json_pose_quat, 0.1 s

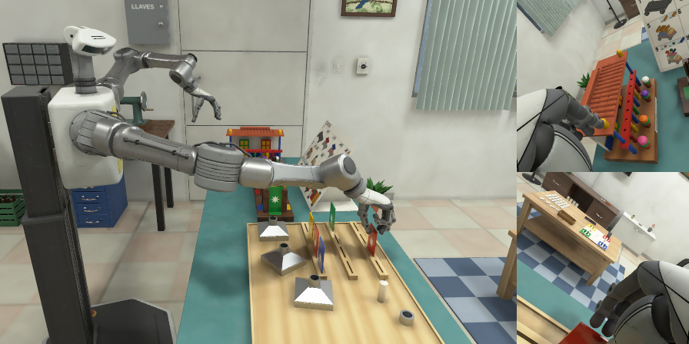R 814 -528 104, 10 -3 -99, 95 -30 10, 18, tips 16 33 134, 26 68 135, 7 68 135, -11 43 71. L 512 332 265, 0 0 -100, -97 -26 0, 104, tips 9 10 133, 25 -112 135, 6 -113 135, -11 -113 131. Base. Camera 153 -1310 649, 33 87 -36, 94 -34 1
{"right": {"position": [0.814, -0.528, 0.104], "rotation": [0.041, 0.806, 0.590, 0.031], "gripper": 0.018, "thumb": [0.016, 0.033, 0.134], "index": [0.026, 0.068, 0.135], "middle": [0.007, 0.068, 0.135], "ring": [-0.011, 0.043, 0.071]}, "left": {"position": [0.512, 0.332, 0.265], "rotation": [0.000, -0.792, 0.610, 0.002], "gripper": 0.104, "thumb": [0.009, 0.010, 0.133], "index": [0.025, -0.112, 0.135], "middle": [0.006, -0.113, 0.135], "ring": [-0.011, -0.113, 0.131]}, "base": [0.000, 0.000, 0.000]}

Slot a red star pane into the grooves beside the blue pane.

{"right": {"position": [0.814, -0.527, 0.097], "gripper": 0.009, "thumb": [0.017, 0.038, 0.134], "index": [0.026, 0.064, 0.135], "middle": [0.007, 0.063, 0.135]}}
